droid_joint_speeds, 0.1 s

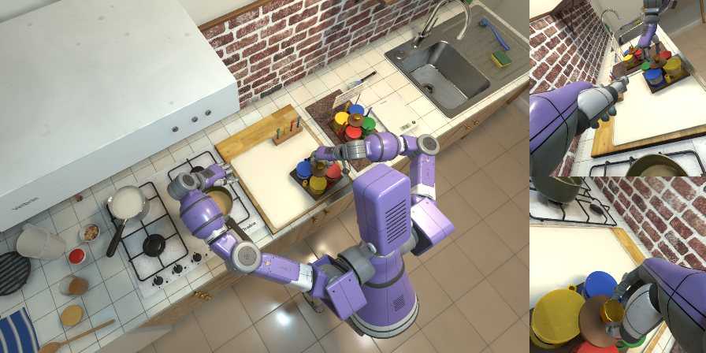R joints 109 52 -75 123 70 -72 40, 474 -97 144, 0 -1 -100, 84 54 -1, 27, tips 14 26 124, 24 69 125, 6 66 125, -10 40 60. L joints 148 47 -119 46 -30 91 109, 557 333 300, 0 -10 -100, -31 95 -9, 0, tips 65 -95 80, 23 -80 105, 5 -84 111, -13 -79 106. Torso joints 442. Base. Camera 96 435 1411, 33 -21 -92, -53 -85 1

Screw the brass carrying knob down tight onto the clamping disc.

[0.12, -0.69, -0.11, 0.02, -0.55, -1.59, 2.29, 0.87, 0.010, -0.004, 0.002, 0.000, 0.000, 0.000, 0.000, 0.000, 0.000, 0.000, 0.010, -0.014, -0.01, -0.01, 0.00, -0.03, 0.00, 0.01, -0.01, 1.00, 0.000, 0.000, 0.000, 0.000, 0.000, 0.000, 0.000, 0.000, 0.000, 0.000, 0.000, 0.000, -0.001, 0.000, 0.000, 0.00]
